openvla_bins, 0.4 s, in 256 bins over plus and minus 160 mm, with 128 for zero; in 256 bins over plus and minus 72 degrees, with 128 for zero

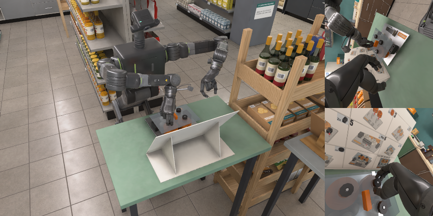R 45 70 1340, 0 78 63, -21 62 -76, 24, tips 14 28 124, 24 67 125, 6 66 125, -11 43 56, -22 42 51. L 276 -83 1411, 27 94 23, 91 -32 25, 45, tips 15 -17 124, 24 -76 125, 6 -77 125, -10 -40 66, -21 -39 59. Base. Camera 992, -1 -78 -63

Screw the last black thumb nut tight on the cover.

127 129 127 127 68 80 83 128 126 128 128 131 128 128 132 128 128 128 128 128 128 128 128 128 128 128 128 128 119 128 128 128 128 128 128 128 128 128 128 128 128 128 128 128 128 128 128
